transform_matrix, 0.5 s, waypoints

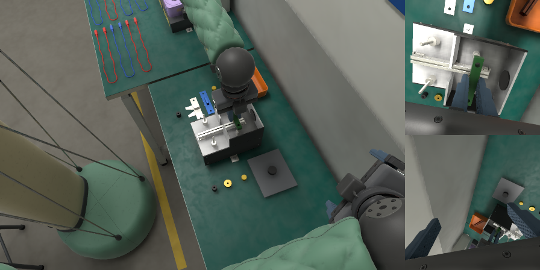R 898 -269 329, 22 56 -80, -61 -56 -56, 110. L 716 10 134, 0 0 -100, 96 27 0, 13. Base. Camera 666 -416 836, -6 47 -88, 99 -6 -10
right matrix: 0.761 -0.612 0.216 0.898 -0.610 -0.562 0.558 -0.269 -0.220 -0.556 -0.801 0.329; gripper: 0.110
left matrix: -0.271 0.962 -0.003 0.716 0.962 0.271 0.004 0.010 0.005 -0.001 -1.000 0.134; gripper: 0.013
base: 0.000 0.000 0.000

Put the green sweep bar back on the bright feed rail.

right matrix: 0.761 -0.612 0.216 0.898 -0.610 -0.563 0.558 -0.269 -0.220 -0.556 -0.802 0.329
left matrix: -0.271 0.963 -0.003 0.715 0.963 0.271 0.005 0.012 0.005 -0.001 -1.000 0.131; gripper: 0.000
